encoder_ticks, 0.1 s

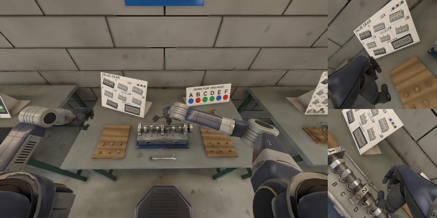R joints 28 63 -92 95 34 -68 55, 510 -15 177, 0 0 -100, 95 32 0, 11, tips 17 29 106, 18 65 108, 6 44 74, -10 40 65, -21 39 59. L joints 93 63 -82 106 60 -68 9, 447 404 242, 0 0 -100, -100 -1 0, 20, tips 17 -22 106, 17 -72 108, 6 -43 74, -10 -40 66, -22 -39 60. Torso joints 684. Base. Head 0 49. Camera 112 3 743, 66 0 -75, 0 -100 0
2363,2770,1006,3134,2432,1279,2671,11,17,29,106,18,65,108,6,44,74,-10,40,65,-21,39,59,3104,2768,1120,3256,2731,1278,2154,20,17,-22,106,17,-72,108,6,-43,74,-10,-40,66,-22,-39,60,684,0,0,2048,2049,2603

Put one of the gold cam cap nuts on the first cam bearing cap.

2480,2792,979,3167,2497,1341,2568,11,17,28,106,17,65,108,6,43,74,-10,40,66,-21,39,59,3103,2769,1122,3257,2733,1276,2155,21,17,-22,106,17,-72,108,6,-43,74,-10,-40,66,-22,-39,60,683,0,0,2048,2048,2603
